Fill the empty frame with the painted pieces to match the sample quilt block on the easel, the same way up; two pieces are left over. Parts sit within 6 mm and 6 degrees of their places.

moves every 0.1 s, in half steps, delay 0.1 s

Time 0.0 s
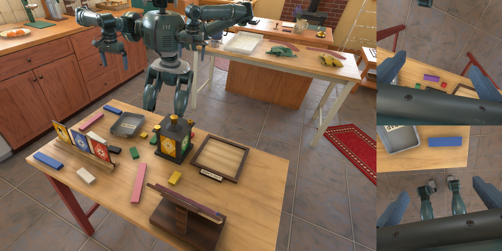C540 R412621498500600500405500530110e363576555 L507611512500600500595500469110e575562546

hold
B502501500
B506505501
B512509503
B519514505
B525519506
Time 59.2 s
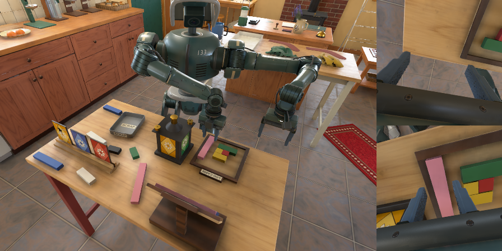C540 R531666423501600499589499454050e462582433 L592650401500600500411500546096e635596463

R481394493502504501540
R471398487502504501538
R459404483
R446410479500502500500
R435422475
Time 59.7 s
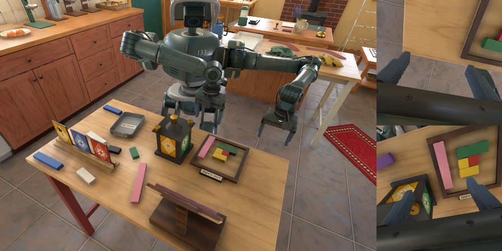C540 R525638420501600499588499452095e452569437 L592650401500600500411500546096e635596462

R420438467500502500500
R410456461502504501500
R403474461
R400488460499502502500
R398502459499502502500
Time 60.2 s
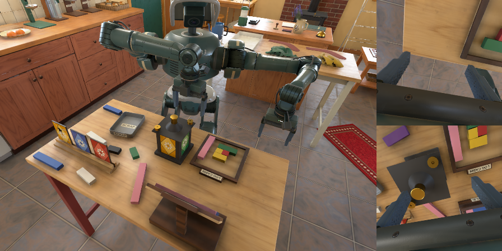C540 R502622411501600500587499450106e433564441 L592650401500600500411500546096e635596463

R398510459499504502500
R400516460
R400518460500502500500
R400520460502504501500
R400520460
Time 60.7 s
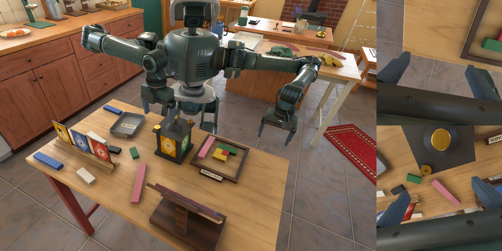C540 R474625400501600499586499448106e414569446 L592650401500600500411500546096e635596463

R401520463499502502500
R399520462
R400522460500504500500e469518516
R401524461
R403528461500502500500
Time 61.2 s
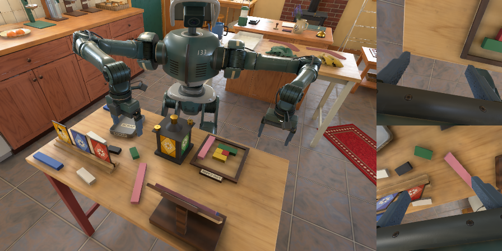C540 R447631390500600500584500446106e403575451 L592650401500600500411500546096e635596463

R405534464499504502500
R406542465
R410552466
R420566467500502500500
R432578471500504500500
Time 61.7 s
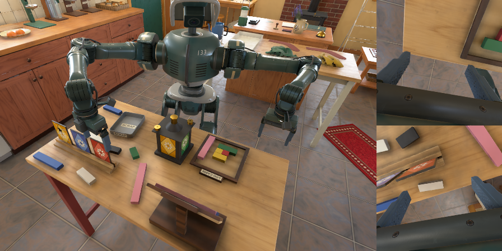C540 R421641380500600500583500444106e398584452 L592650401500600500411500546096e635596463

R442588477
R452592481497502501500
R467586486497504501500
R480572491
R491540497
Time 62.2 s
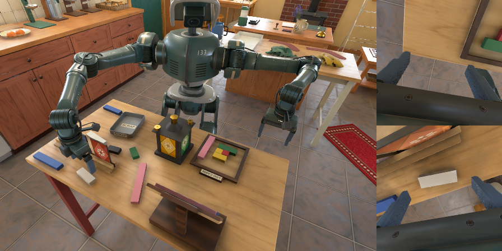C540 R406665374500600500581500441106e399596448 L592650401500600500411500546096e635596462

R496512499
R500500500
hold
hold
hold
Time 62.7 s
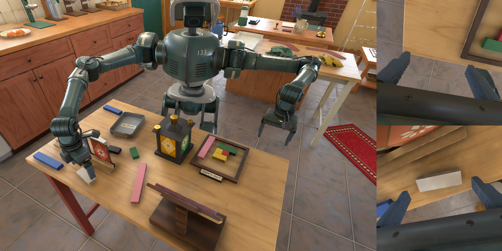C540 R405670374500600499581500441106e400599448 L592650401500600500411500546096e635596462

R500506500
R498516499503502499500
R498524499
R498528499500502500500
R500528500
R500524500
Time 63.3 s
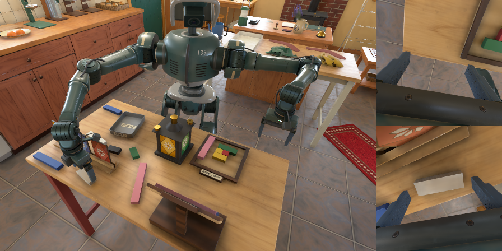C540 R404675374500600500580500440106e401602447 L592650401500600500411500546096e635596462

R500518500
R500510500
hold
R501500498
R501500498500500500460
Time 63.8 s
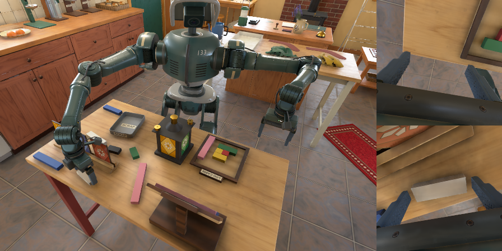C540 R404679374500600500580500440106e402604446 L592650401500600500411500546096e635596462

R500500500500500500460
R500500500500500500460
R500500500500500500460
R500500500500500500460
R500500500500500500490
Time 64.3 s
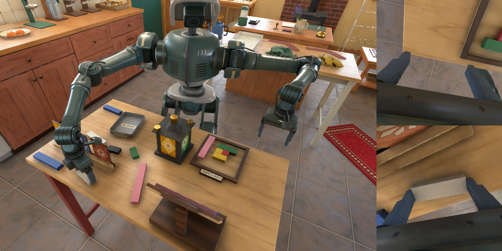C540 R404679373500600500580500440088e402604446 L592650401500600500411500546096e635596462

R500500500500500500490
R500500500500500500490
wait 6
R504474499500496500500
R515450499500490500500
R546440495500480500500e506462496
R580446490501470498500e519464490
R598456488500464500500e528474480
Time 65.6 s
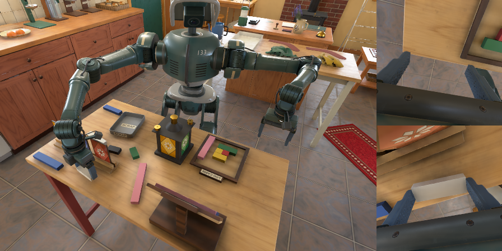C540 R409670373500600500584500446088e402599446 L592650401500600500411500546096e635596462

R604468488500464500500e535480480
R607476491500464500500
R606480493501466498500
R610484495501466498500
R610488497498464499500
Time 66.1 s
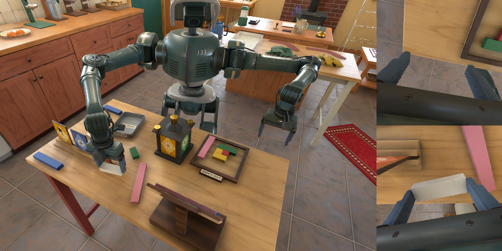C540 R437661370500600500597500478088e412594440 L592650401500600500411500546096e635596462

R609488498498464499500
R607488502500466500500
R610490507501466498500
R609492511499466497500
R607494515498464499500
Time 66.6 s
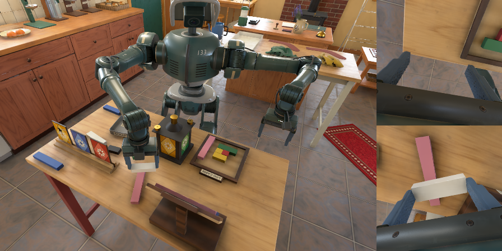C540 R467658370501600500599499511088e427593433 L592650401500600500411500546096e635596462

R608496517500464500500
R608498524500466500500
R604500531500466500500
R601504538498464499500
R598508546498466499500
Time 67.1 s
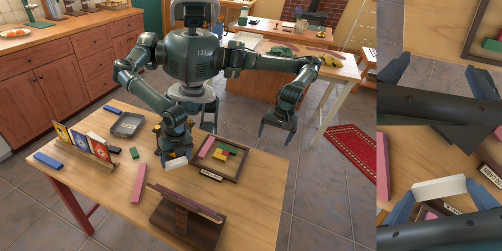C540 R497657376501600500590499543088e444593430 L592650401500600500411500546096e635596462

R593510554500466500500
R589514561500464500500e548498502
R581518569500464500500
R572520579500466500500
R561526585500466500500
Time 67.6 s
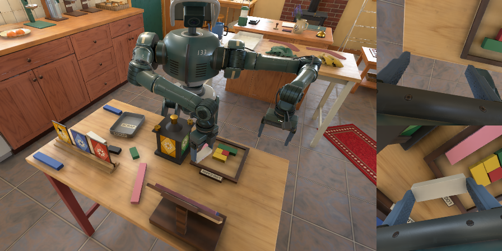C540 R522660392501600499570500571088e458593430 L592650401500600500411500546096e635596462

R552532586500466500500
R538538573500470500500
R523540555501476498500
R511528529501486498500
hold
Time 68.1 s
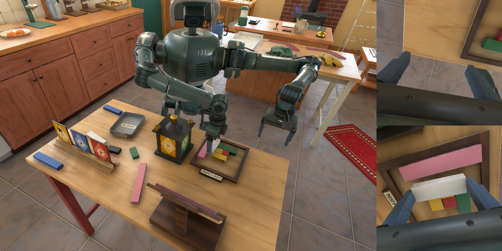C540 R535669412502600499547500588088e463596431 L592650401500600500411500546096e635596462

R500500500
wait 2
R498504499499500502500
R498508499
R498510499
R500510500
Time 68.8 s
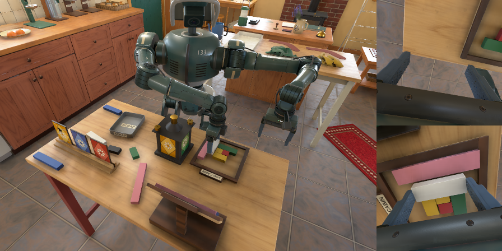C540 R535672413501600499545500589088e463597431 L592650401500600500411500546096e635596462

R500512500
R500512500
R500512500
R499512502
R500510500
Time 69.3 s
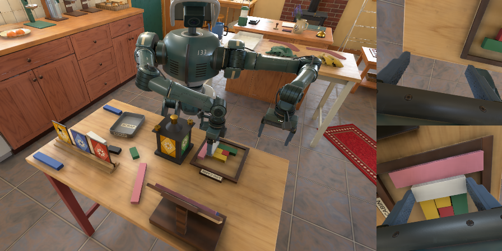C540 R535675413501600499545500589088e464599431 L592650401500600500411500546096e635596462

R500508500
R500506500
R502504501
hold
hold
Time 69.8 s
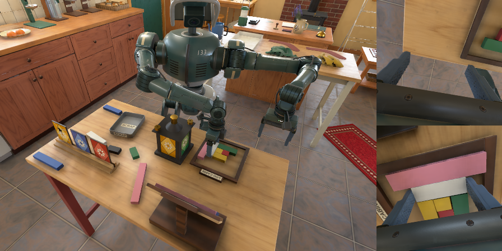C540 R535677413501600499545500589088e464600431 L592650401500600500411500546096e635596462

R500500500500500500510
R500500500500500500508
hold
hold
hold
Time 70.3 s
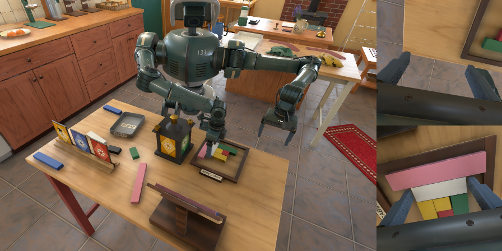C540 R535677413501600499545500589096e464600431 L592650401500600500411500546096e635596462

hold
R498478493
R494454481500500500460
R483446453500500500460
R469448425500500500460
R459456413500500500467
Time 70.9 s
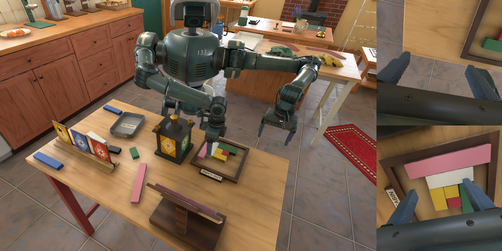C540 R532668406501600499545500589074e463597431 L592650401500600500411500546096e635596462

R453462411
R446466413
R438470416
R430470422
R426470429
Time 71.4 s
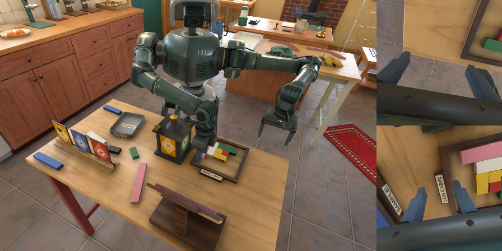C540 R517658382501600499545500589045e459595430 L592650401500600500411500546096e635596462

R419472435
R413478441
R409482451499498502500
R402486459
R399492468
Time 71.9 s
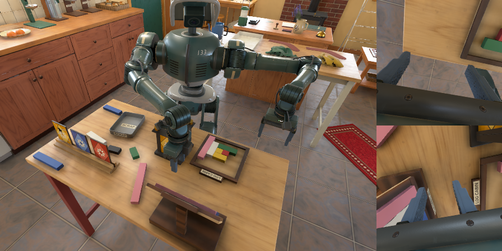C540 R494651367501600499544500590045e453594430 L592650401500600500411500546096e635596462

R397496474
R396500482
R393506490
R393510496
R396512501
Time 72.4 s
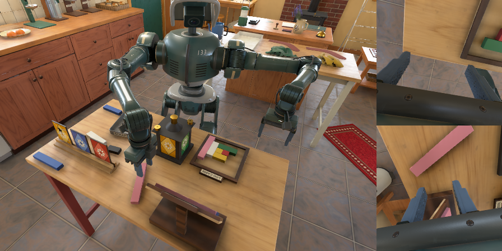C540 R465652361500600499544501590045e437594431 L592650401500600500411500546096e635596463

R394514507
R394516511
R395516514502500501500
R396514518
R397512521
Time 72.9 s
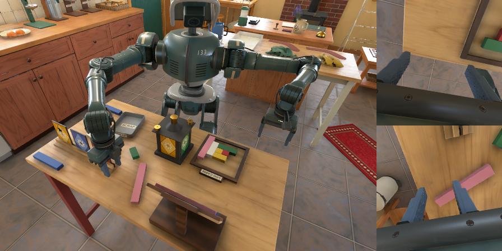C540 R436655364500600499544500590045e418595436 L592650401500600500411500546096e635596463

R396512524
R397514527e446500534
R397514527e452498534
R398512530
R401514533
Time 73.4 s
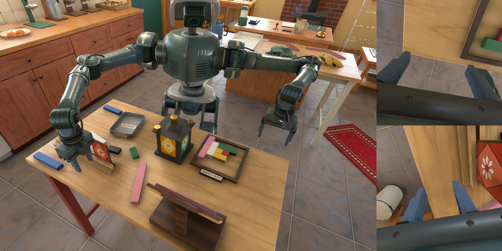C540 R407659371500600499544501590045e403596445 L592650401500600500411500546096e635596463

R401518535500498500500
R401520535
R402522535
R406528537
R423534532
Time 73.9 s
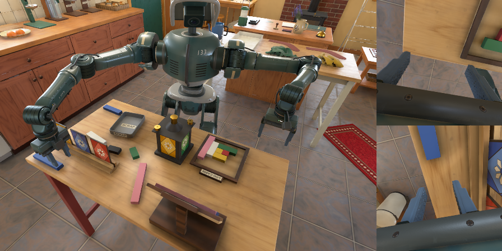C540 R380664381500600499544500590045e393599454 L592650401500600500411500546096e635596463

R443536524
R471522511
R490508503
hold
hold
R502506501
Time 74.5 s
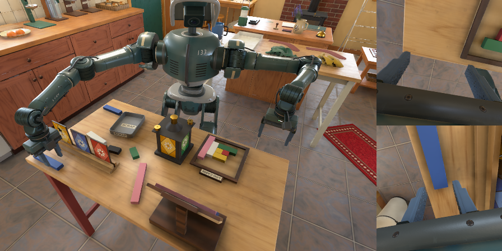C540 R370670385500600499544500590045e390603457 L592650401500600500411500546096e635596463

R502514501
R500522500502502501500
R502526501
R502528501
R500524500
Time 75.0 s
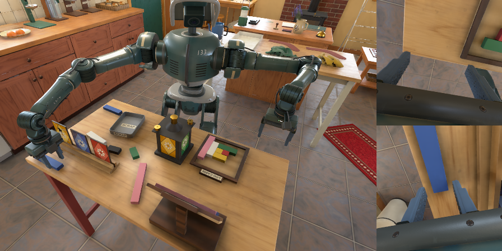C540 R370675385500600500544500590045e391605456 L592650401500600500411500546096e635596462

R500516500
R500510500
hold
hold
R500500500500500500460
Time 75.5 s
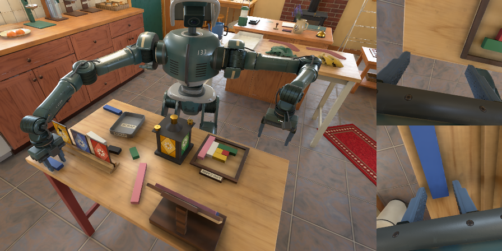C540 R370679385500600500544500590045e392607456 L592650401500600500411500546096e635596462

R500500500500500500460
R500500500500500500460
hold
hold
hold
